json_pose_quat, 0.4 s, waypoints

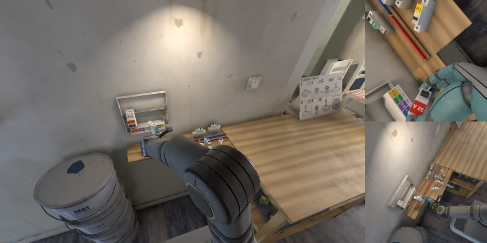R 551 89 1044, 100 -6 -6, -8 -22 -97, 40, tips 13 13 104, 18 66 105, 3 66 105. Base. Head -17 38. Camera 22 134 1526, 75 -23 -62, -29 -96 0
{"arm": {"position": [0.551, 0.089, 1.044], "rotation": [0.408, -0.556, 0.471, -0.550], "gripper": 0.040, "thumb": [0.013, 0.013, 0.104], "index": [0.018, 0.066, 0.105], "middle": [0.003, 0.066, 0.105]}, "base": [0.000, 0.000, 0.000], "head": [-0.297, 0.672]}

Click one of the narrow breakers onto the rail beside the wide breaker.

{"arm": {"position": [0.552, 0.170, 1.068], "rotation": [0.330, -0.393, 0.625, -0.589], "gripper": 0.025, "thumb": [0.014, 0.027, 0.102], "index": [0.018, 0.057, 0.104], "middle": [0.004, 0.061, 0.104]}, "head": [-0.294, 0.671]}
